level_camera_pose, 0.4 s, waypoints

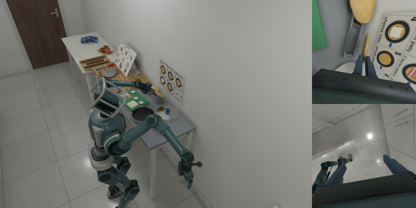R 187 1256 780, 0 100 0, 39 0 -92, 110. L -19 1300 1770, 68 64 37, 56 -77 30, 10. Base. Camera 1439, 0 64 77, 100 -1 0
R547814445500600500539500408110 L495825693568564537556423530010 B500500500

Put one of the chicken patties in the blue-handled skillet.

L483823672578562505562422504006
